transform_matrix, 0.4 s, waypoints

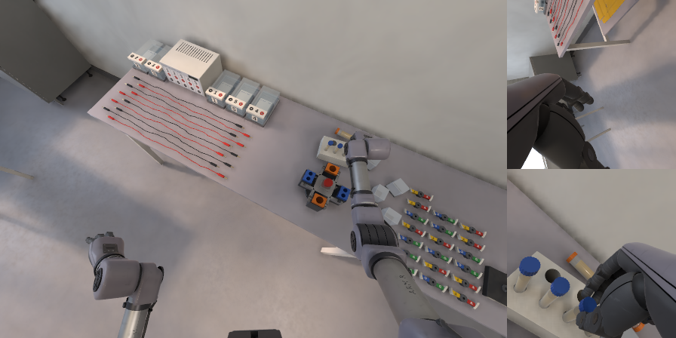R 610 -448 126, 0 0 -100, 93 -36 0, 17, tips 15 28 125, 22 60 126, 5 61 126, -11 40 66, -27 38 59. L 189 449 262, -34 69 -63, -94 -21 27, 96, tips 15 12 123, 26 -105 124, 5 -106 125, -16 -106 122, -40 -102 103. Base. Camera 216 -2 917, 36 -1 -93, -3 -100 0
right matrix: 0.364 0.932 0.001 0.610 0.932 -0.364 0.003 -0.448 0.003 0.000 -1.000 0.126; gripper: 0.017; thumb: 0.015 0.028 0.125; index: 0.022 0.060 0.126; middle: 0.005 0.061 0.126; ring: -0.011 0.040 0.066; little: -0.027 0.038 0.059
left matrix: -0.055 -0.938 -0.342 0.189 -0.689 -0.213 0.693 0.449 -0.723 0.274 -0.635 0.262; gripper: 0.096; thumb: 0.015 0.012 0.123; index: 0.026 -0.105 0.124; middle: 0.005 -0.106 0.125; ring: -0.016 -0.106 0.122; little: -0.040 -0.102 0.103
base: 0.000 0.000 0.000

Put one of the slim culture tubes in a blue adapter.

right matrix: 0.364 0.931 0.001 0.610 0.931 -0.364 0.003 -0.448 0.003 0.000 -1.000 0.130; gripper: 0.000; thumb: 0.016 0.040 0.121; index: 0.022 0.056 0.124; middle: 0.005 0.057 0.123; ring: -0.011 0.040 0.061; little: -0.027 0.038 0.056
